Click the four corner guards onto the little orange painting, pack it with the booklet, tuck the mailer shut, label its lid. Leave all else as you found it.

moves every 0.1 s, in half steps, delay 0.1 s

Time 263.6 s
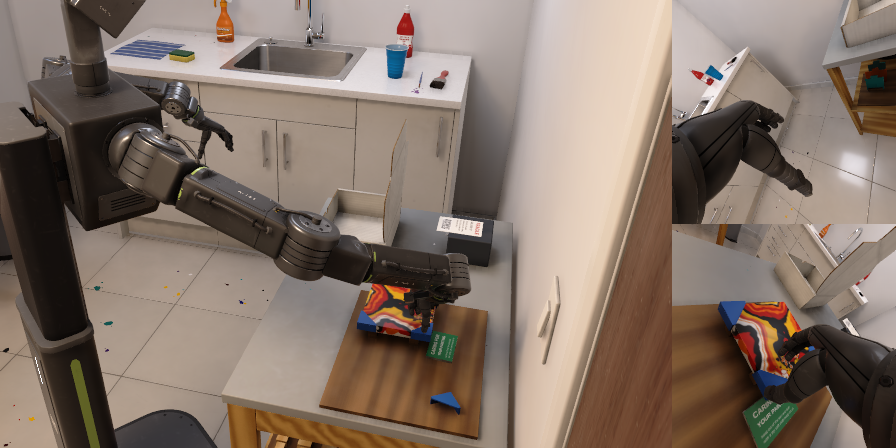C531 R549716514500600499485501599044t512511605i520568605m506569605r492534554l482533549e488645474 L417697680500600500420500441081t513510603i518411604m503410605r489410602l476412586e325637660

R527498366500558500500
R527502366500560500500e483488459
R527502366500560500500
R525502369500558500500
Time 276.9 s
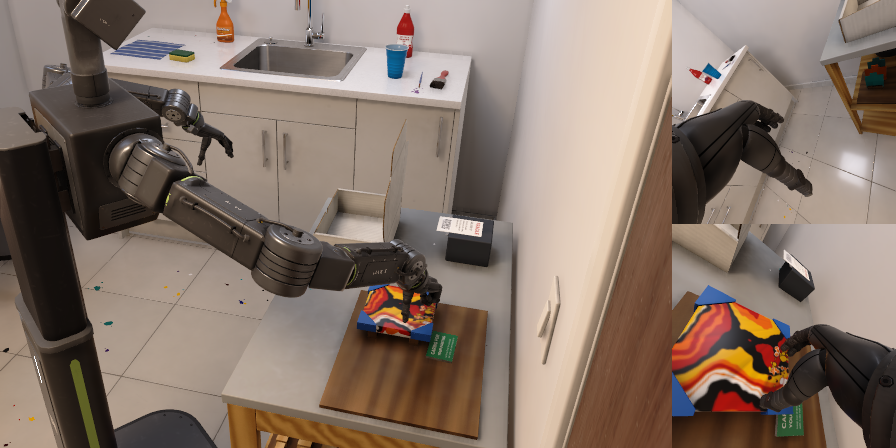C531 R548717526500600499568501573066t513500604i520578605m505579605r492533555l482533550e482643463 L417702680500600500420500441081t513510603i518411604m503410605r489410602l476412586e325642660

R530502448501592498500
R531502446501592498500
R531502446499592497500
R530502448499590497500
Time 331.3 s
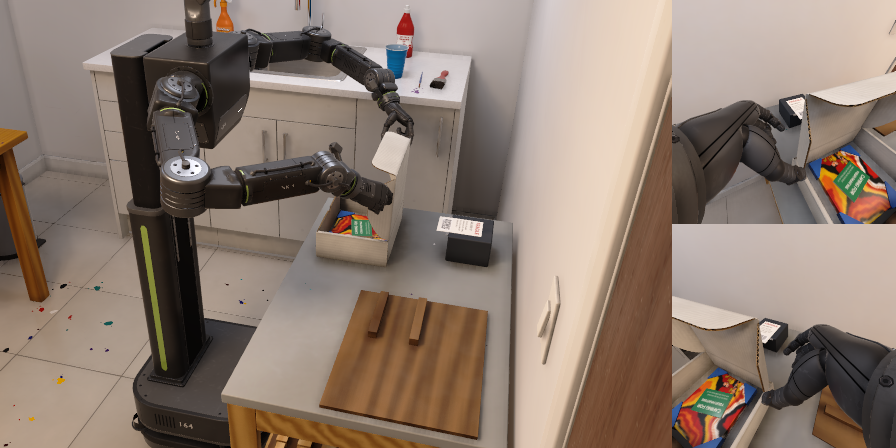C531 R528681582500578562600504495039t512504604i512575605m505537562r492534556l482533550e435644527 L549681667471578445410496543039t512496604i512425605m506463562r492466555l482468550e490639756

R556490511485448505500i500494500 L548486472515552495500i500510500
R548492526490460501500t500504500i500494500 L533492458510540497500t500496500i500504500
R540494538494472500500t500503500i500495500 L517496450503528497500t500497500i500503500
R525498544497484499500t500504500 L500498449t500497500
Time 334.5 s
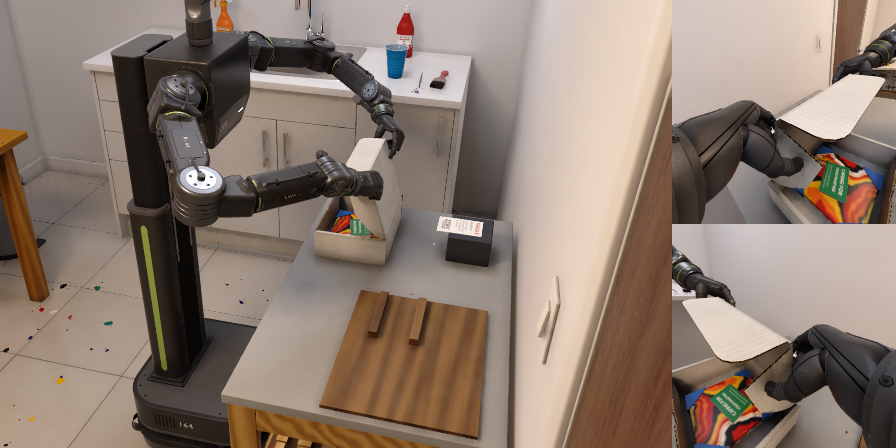C531 R521686601507577564594473523024t515514604i513566605m505537562r492534555l482533550e433652529 L534686654475577441429527565025t515486604i513433605m505463562r492466555l482467550e487648756

R445546513520492477500t500498501 L448548515473508488500t499502500
R451554512520492477500t500498501 L452554515471508488500t499502500
R457558510521490474500t500498501 L456560514470510486500t499502500
R460562507520490472500 L463562514468510485500t499502500
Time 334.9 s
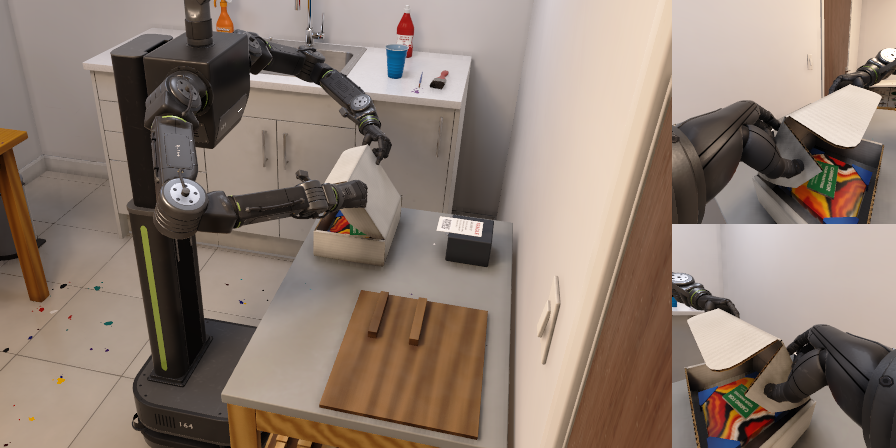C531 R513693604513568572588458524028t514512605i513567605m505537562r492534555l482533550e424662530 L527693656477568431435541563028t514488604i513432605m505463562r492466555l482467550e478659759

R465560503520488470500t500499500 L466560513469512483500
R471558501517488469500 L473556513469512483500e433604469
R477546501515490474500t499500500 L480546511476510485500i500501501e443588466
R484534501510494480500t499501500 L486536509481506487500
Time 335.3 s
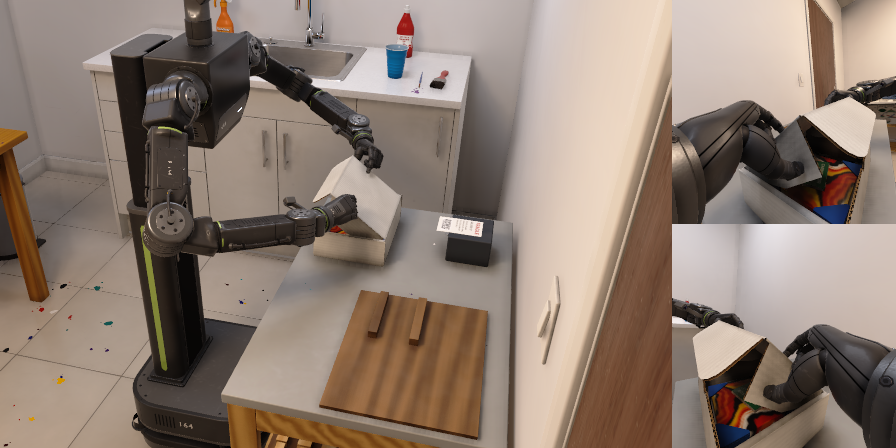C531 R509701604517560578580445525029t514510605i513568605m505537562r492534555l482533550e416676537 L522701657477560423442555560030t513490604i513432605m505463562r492466555l482467550e471671757

R490520501
Rt500502500i500498500 Lt500497500i500502499
R498504501t500507499i500493499m500500499r500500499l501500499 Lt500491500i501508499m500500499r500500499l500500499
Rt501508499i501492499m500500497r500500497l501500498 L498502501m500500498r500500498l500500498
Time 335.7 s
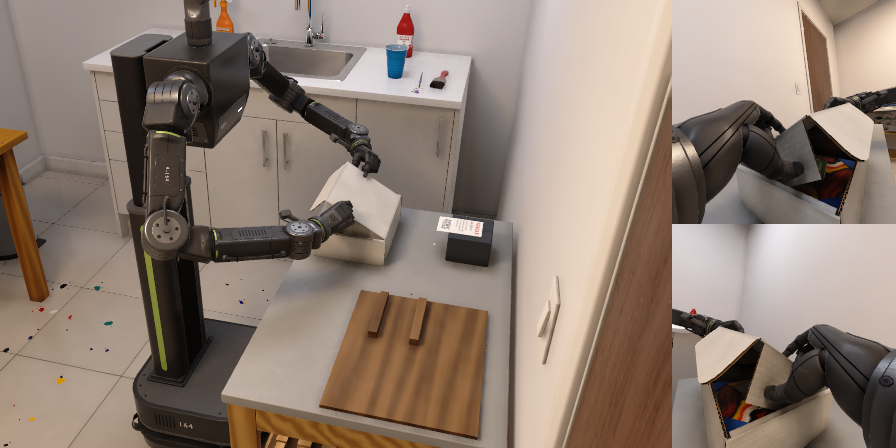C531 R507704604520556581575439524029t513510605i513568605m505537562r492534555l482533550e413683543 L521704658478556420446561557029t513490604i513432606m505463562r492466555l482467550e465679753

Rt501508499 Li500508499m500500497
Rt501507500i500492500m500500497l500500498 Lt501493499i500508499r500500498l500500498
Rt501507500m500500497r500500498l500500498 Li500509499m500500497r500500498l500500498
Rt501504500i500495500r500500498 Lt501494499r500500498
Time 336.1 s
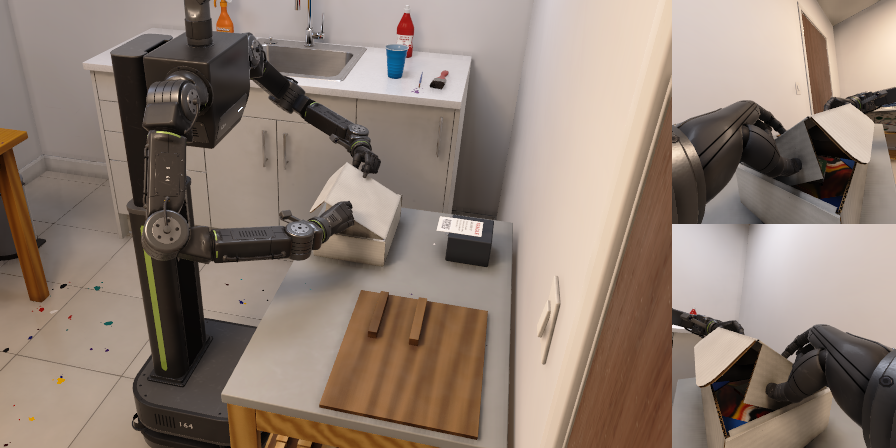C531 R508705604520556581575439524024t512514604i513565605m505537559r492534552l482533547e413683543 L521704658478556420446562557022t512484604i513435605m505463559r492466553l482467548e465679753

Rt501503500m500500498l500501498 Li500507499m500500497r500500498l501499498
Rt501501500i500498500 L498498501t501498500i500504500m500500499
R496494499498502507500i500499500m500500501l500500501 L497494503506498504500t500499500i500501500m500500501r500500501l500500501
R496488499492504515500t500499500i500501500r500500501 L497488503516496510500t500501500i500499500
R493476498485510530500t500499500i500501500 L496476506530492520500t500502500i500499500
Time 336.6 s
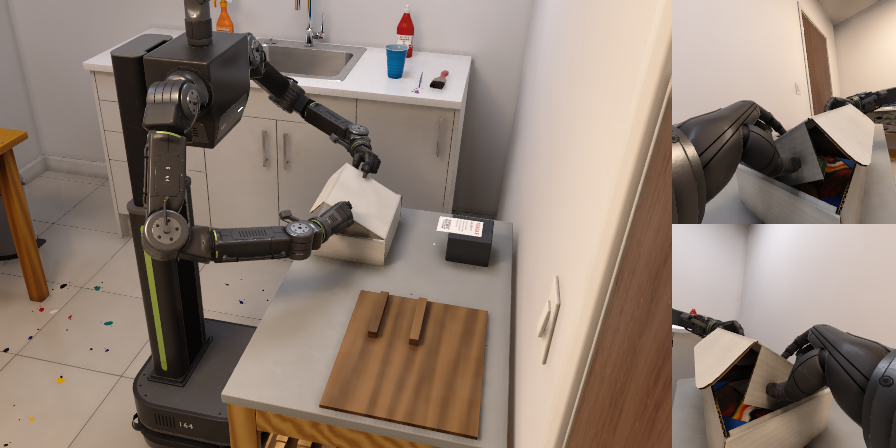C531 R507704604519557580576440524024t512514605i513566606m505537557r492534551l482534546e413681542 L521704658478557421445560558022t512484604i513435606m505463557r492466552l482467547e466678754

R491466497476514543500t501498500i500502500 L494466506540486527500t501503500i500499500
R487460494472516549500t501498500i500502500 L492460509547484529500t501503500i500498500
R487458492469516548500t502494500i500505500r500500501 L491458511549482528500t501507500i500494500m500500501
R487456492464516545500t502488500i500511500m500500502r500500502l500500501 L491458511554484523500t502514500i500488499m500500502r500500502l500500501
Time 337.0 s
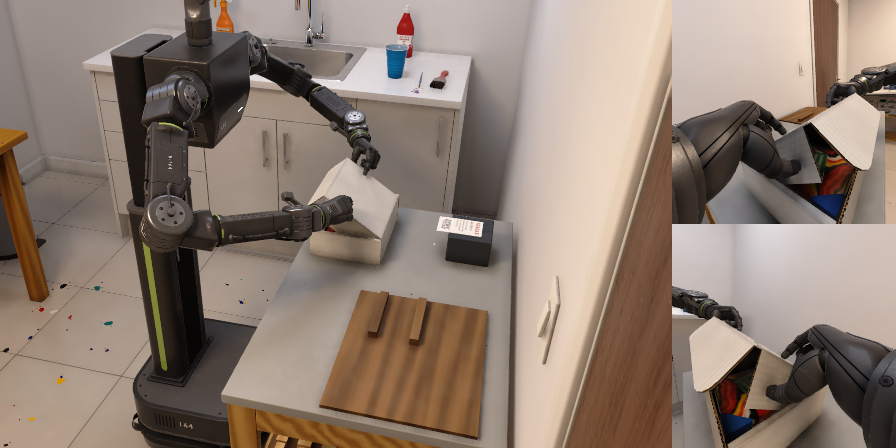C531 R506700604509570571589462526028t511511604i513568606m505537558r492534552l482533547e421660529 L520700659474570433435538565027t511487604i513432605m505463558r492466553l482467548e474659761

R490456495457514543500t502482499i500515499m500500503 L492456507558488517500t502521499i500484499m500500503
R495456497448512540500t501487500i500514499m500500503r500500502l500500501 L493456504564490511500t501515500i500488500m500500503l500500501
R500458500442510536500t500493500i500507499m500500502r500500502l500500501 L496456501569492505500t500507500i500495500r500500501l500500501
R501464502447506530500i500501500l500500501 L500464500561494501500l501500501
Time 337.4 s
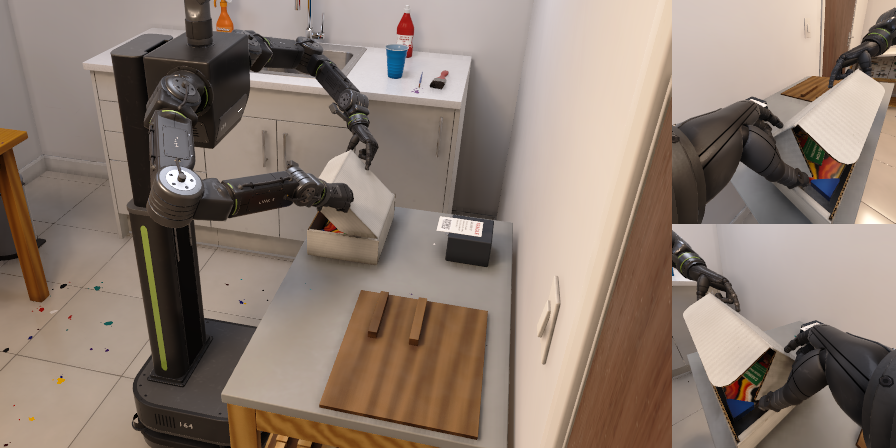C531 R504694603494585553596490526054t513495604i513585605m505537561r492534554l482533548e428648526 L518694661469585457429510569054t513506604i513415605m505463561r492466554l482467549e482647761

R501472502459504522500m500500501 L501472497548496499500
R499480503473502515500i500499500l501500501 L499480498531498498500t500499500
R497488503483500507500 Lr500500501l500500501
L496492499508500499500
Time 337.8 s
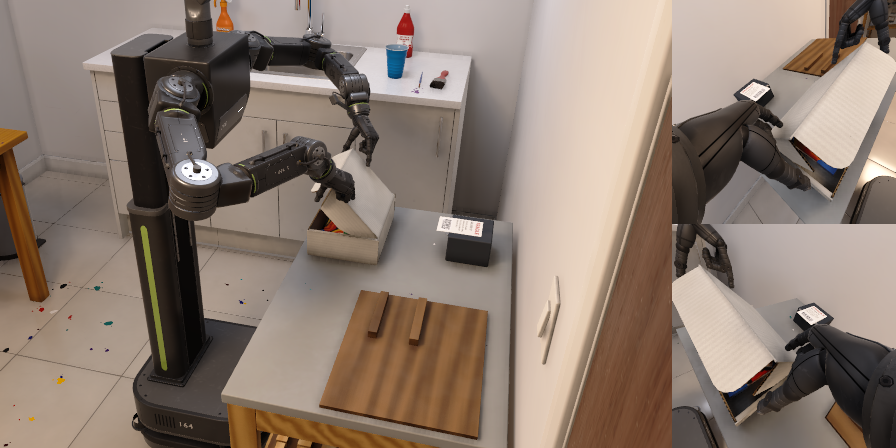C531 R504690603485593533597508523053t513494605i513584605m505537562r492534555l482533549e436646528 L519690661470593479427492568053t512505604i513417605m505463562r492466555l482467549e487645757

R496496501
hold
L498500501
hold
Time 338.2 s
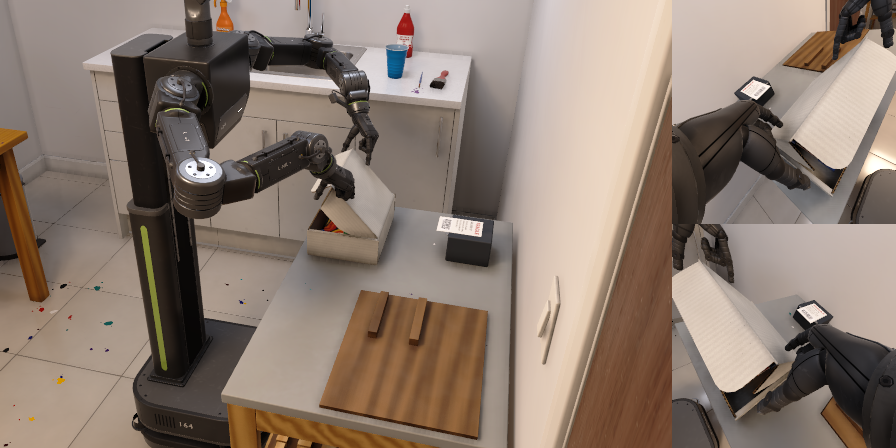C531 R504690603484594531597509523053t513494605i513584605m505537562r492534555l483533550e436646528 L519689661470594481427491568052t513505604i513417605m505463562r492466556l482467550e488645756

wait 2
R496498501501500502500 L504492505
L510484511
R496496501499500504500 L523472520
R496494501499500504500 L531466526499504498500t500496500i500504500
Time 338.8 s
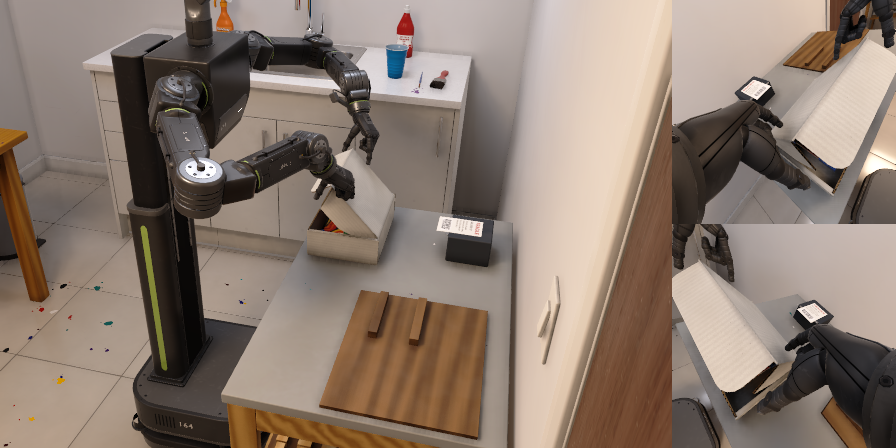C531 R503690603483594531597510524053t513494605i513584605m505537562r492534555l483533550e436646528 L519689662470594481427491568052t513505604i513417605m505463562r492466556l482467550e488644757

R494494502498500507500 L542472518498512492500t500494500i500506500e504482501
R494494502498500507500 L544484500494524487500i500506500
R494492502499500509500 L547506476490540482500t500495500i500506500
R494492502 L549522457486552477500t500498500i500502500
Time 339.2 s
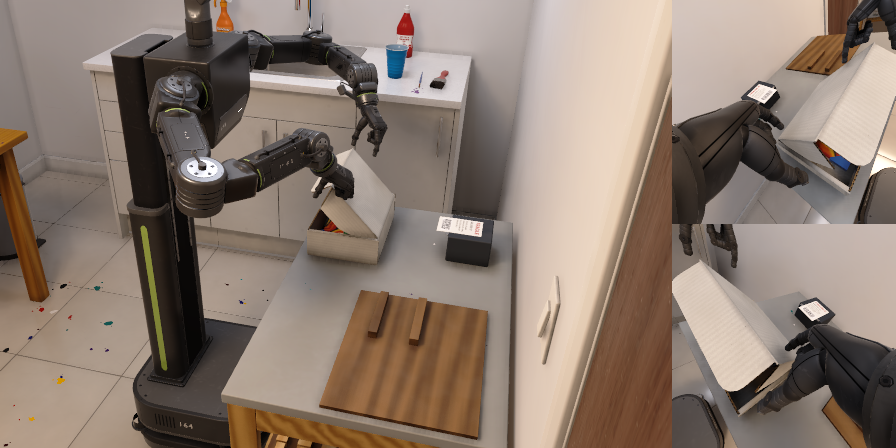C531 R503689603480593530596514523053t513494605i513584605m505537562r492534555l483533550e438646529 L526685664473594482432495574044t513499604i513423605m505463562r492466556l482467550e489642756

R494492502501498508500 L549536444485560473500t500494500i500506500m500500499r500500498l500500499
R494494502501498508500 L549540438484562471500t500498500i500501500m500500501r499500500l500500499
R494494502499498509500 L547542437484564470500t500497500i500504500m500500501
R494492502498500507500 L547542437484564470500t500499500i500499500m500500501r500500501l500500501
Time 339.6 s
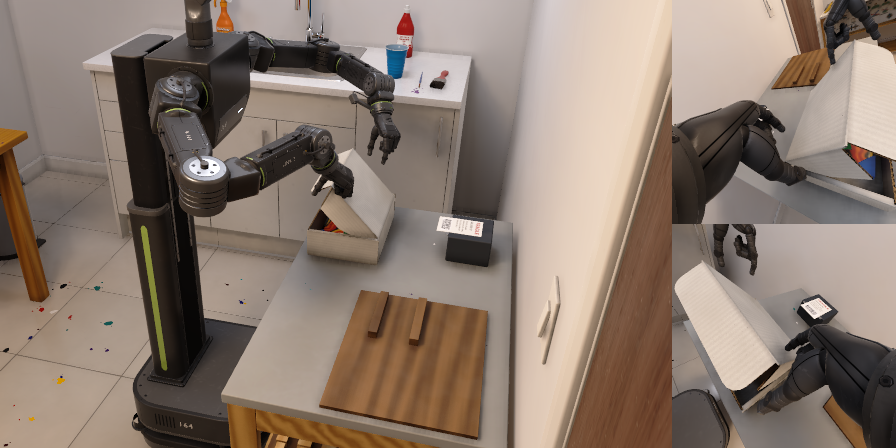C531 R502688603476592530596517524053t513494605i513584605m505537562r492534555l483533550e439645529 L534689657478596482456507589037t513495604i513428605m505463562r492466555l482467550e494647749

R492492502498500507500 L547542437484564470500t500499500
R492492502499500509500 L547544437484562470500t500501500
L543546438484560471500t500501500
R495494504500502506500 L539548439485556473500
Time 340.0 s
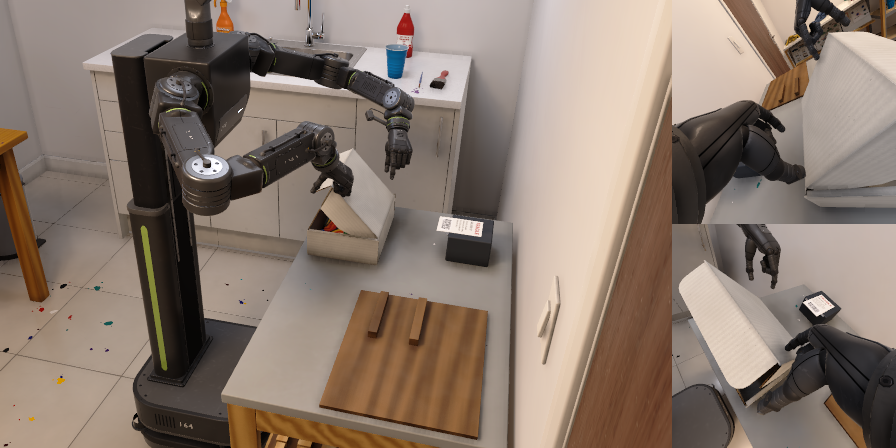C531 R501687604471591529595522524053t513494605i513584605m505537562r492534555l483533550e440645529 L543697646488597479496520598037t513495604i513427605m505463563r492466556l482467550e502657731

R497496511500504506500 L525552441489544478500
R500496519501506504500 L513558443493530483500
R502498525501510504500 L499564446
R503498528501512502500t500498500i500502500 L492568448
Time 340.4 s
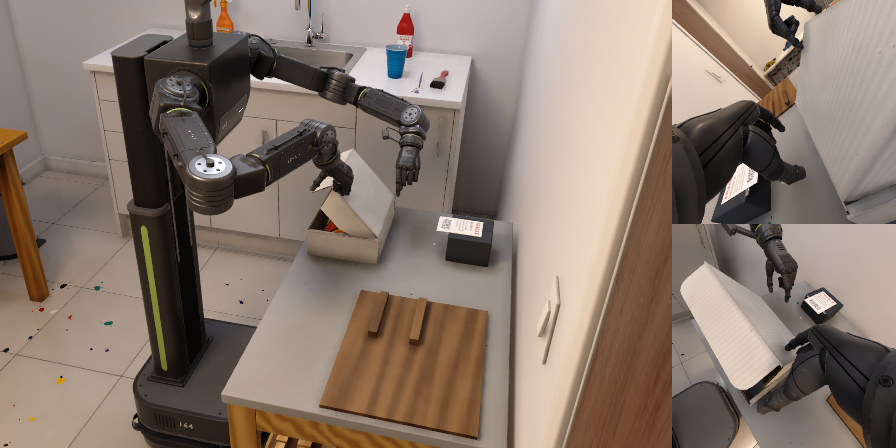C531 R501686605469590530594525522053t513494605i513584605m505537562r492534555l483533550e442645530 L548706636493597475522526594037t513495604i513427605m505463563r492466556l482467550e504662716

R505500534501512502500 L487564454499502498500e497524444
R507500542500510500500 L485558461e495520453
R510500556502508499500 L485544473
R513500567501506497500 L484530484
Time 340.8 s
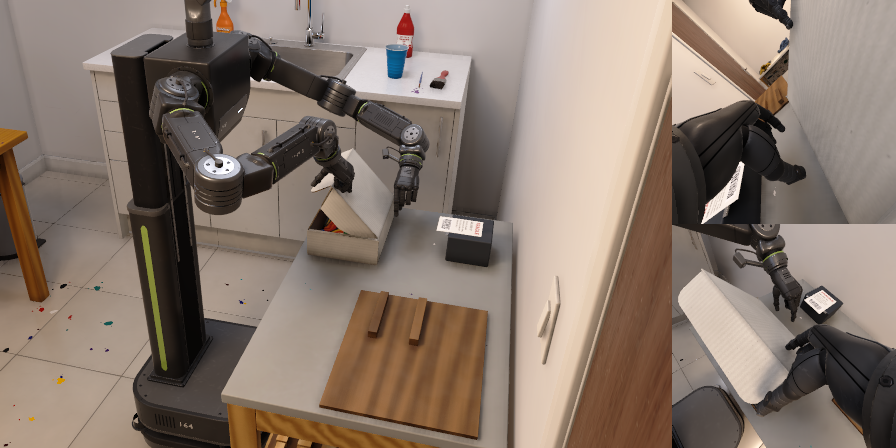C531 R502686611470590532595526516056t513493604i513586605m505537562r492534555l483533550e447646533 L546716628493597475524526594037t513495604i513427605m505463563r492466556l482467550e504666709

R515500579 L486518496
R517500585 L484512501
R518500587501502497500e568508556 L485510505
R516500581 L485508505
